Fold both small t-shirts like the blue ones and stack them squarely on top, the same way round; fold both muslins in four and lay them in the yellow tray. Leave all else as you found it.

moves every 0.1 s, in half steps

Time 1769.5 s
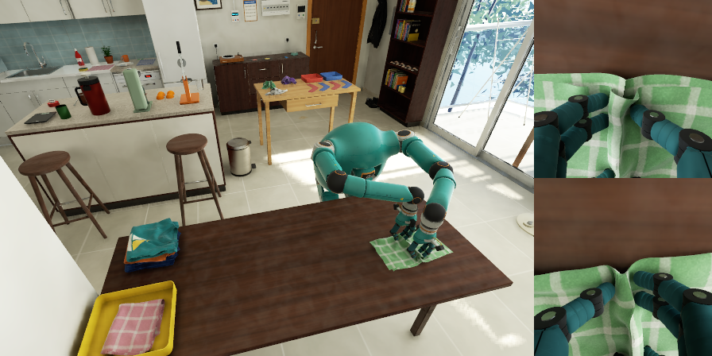C536 R639732461500600500596500527017t500484646i512518646m488518647e566666476 L645732435500600500404500473019t500515645i512478646m488480646e685674499

Rt500505500i500496500m500495500 Lt500495500i500503501m500504500
Rt500506500i500496500m500495500 Lt500495500i500503501m500504500
R500508500500500500500t500506500i500496500m500495500 Lt500495500i500504500m500505500
Rt500501500i500496500m500495500 Lt500494500i500505500m500505500
R500510500i500495500m500495500 Lt500494500i500505500m500505500
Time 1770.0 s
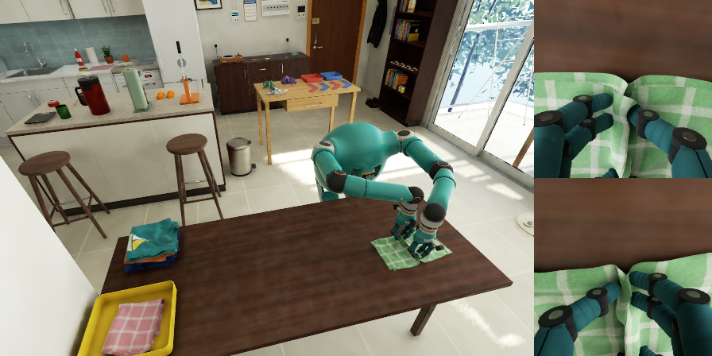C536 R639731461500600499596500527008t500488646i512514647m488512647e566665476 L645732435500600499404500473010t500510646i512482647m488484647e685674499

Ri500495500m500495500 Lt500500499i500505500m500506500
Ri500495500m500494500 Lt500501499i500505500
Ri500495500m500494500 Li500505500m500507499
Ri500494500m500494500 Li500505500m500506500
Rm500493499 Li500505500m500506500
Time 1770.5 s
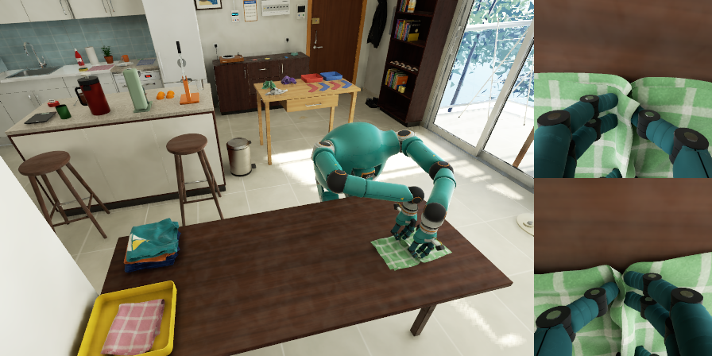C536 R639731461501600499596499527004t500487646i512508647m488506647e566665476 L646732435500600500404500473006t500512646i512488647m488489647e685674499

Ri500494499m500493499 Li500505500m500506500
Ri500494499 Lt500499500i500506500m500501499
Lt500499500i500506500
Ri500494499m500498499 Li500506499
Rt500504498i500498499m500497498 Lt500497499i500502499m500503499
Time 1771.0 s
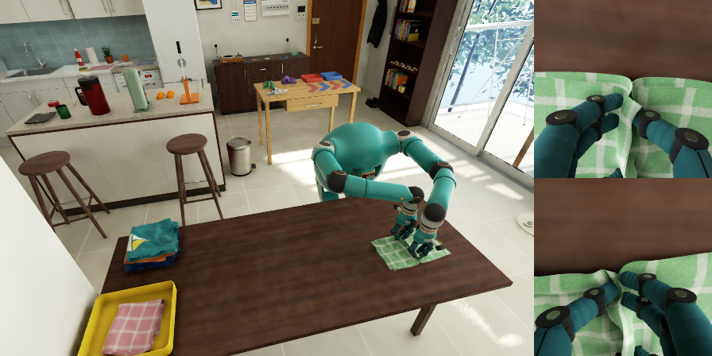C536 R639731461501600499596500527001t500486646i512505647m488503647e566666476 L646732435500600499404500473004t500512646i512493647m488490647e685674499

Rt500509496i500494497m500493496 Lt500493497i500505498m500507498
Rt500514494i500491495m500489495 Lt500488495i500508496m500511496
Rt500514494i500490495m500489495 Lt500487494i500510495m500512495
Rt500514494
Li500509496
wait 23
R498502499 L501502498
R498496499 L501494498
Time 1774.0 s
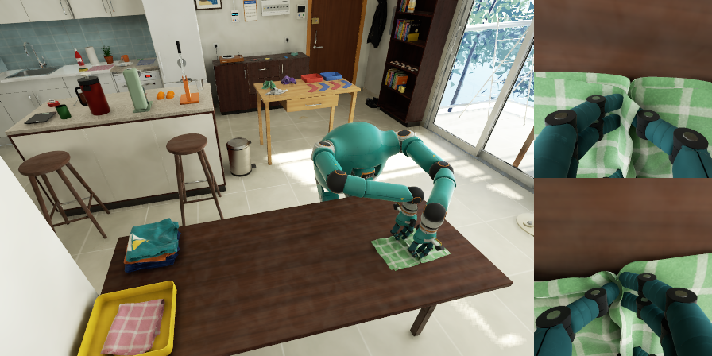C536 R639732461500600499596500527000t500488645i512504646m488503647e566666476 L645732435500600500404500473001t500510645i512493646m488492646e685674499

R498492499 L500488500
R500486500i500491496 L500484500m500510496
R500480500 L500478500
R500476500 L500476500
R500474500 L500474500
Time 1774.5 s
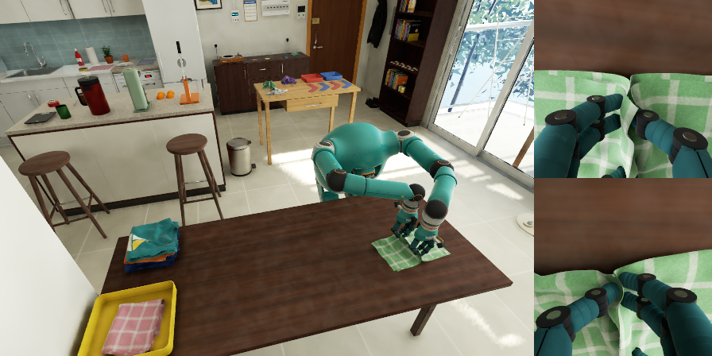C536 R639727461500600500596500527000t500488645i512504646m488503647e566664476 L645728435500600500404500473000t500510645i512493646m488493646e685672499

R500474500 L500474500
R500474500 L500474500
R500474500 L500474500
R500474500 L500474500
R500478500 L500476500
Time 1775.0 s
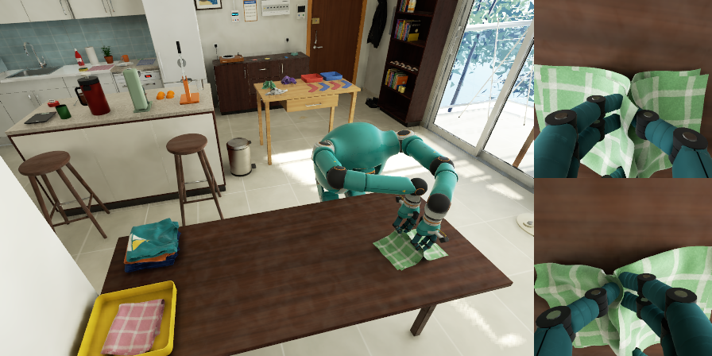C536 R639720461500600500596500527000t500488645i512504646m488503647e566660477 L646720435500600500404500473000t500510645i512493646m488493646e684668500

R500486500 L500486500
hold
R500500500
hold
R500498500 L500496500
R500484500e501488503 L500484500
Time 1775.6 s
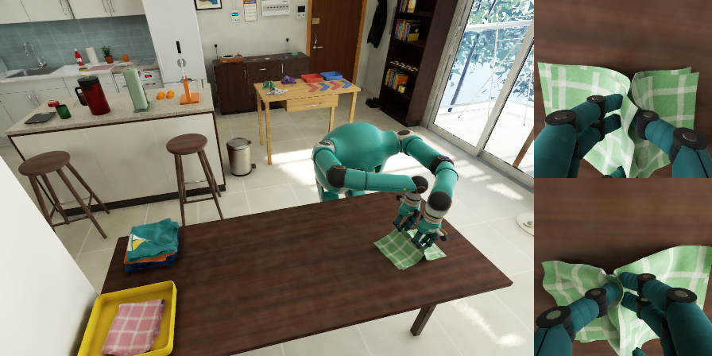C536 R639718461500600500596500527000t500488645i512504646m488503647e566660477 L646718435500600500404500473000t500510645i512493646m488493646e683667500

R500468500e504478505 L498470499
R500462500 L498462499
R499464502 L500462500
R500462500 L500460500
R500462500 L500462500
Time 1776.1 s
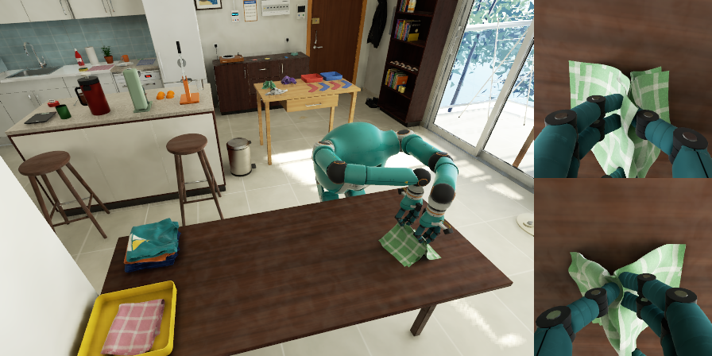C536 R638709461500600500596500527000t500488645i512504646m488503647e566655478 L645709435500600500404500473000t500510645i512493646m488493646e681662500

R500464500 L500464500
R500468500500498500500 L502468501500498500500
R498470499500496500500 L502470501500496500500
R500470500 L502468501
R498468499500498500500 L500470500500498500500
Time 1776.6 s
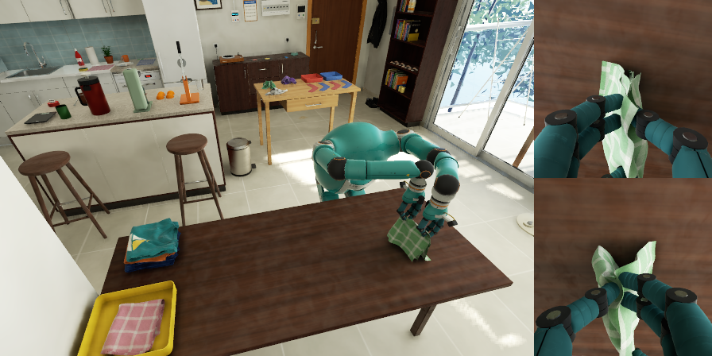C536 R638700461500600499596500529000t500488645i512504646m488503647e566651480 L646700435500600500404500471000t500510645i512493646m488493646e678657501

R498470499502496501500e503482506 L502472501500496500500
R496476498501488503500 L506474501499488502500
R495480497498482504500 L511478501498482504500
R494480494498480504500 L512482502498478504500
R492480493498478504500 L511480504498478504500
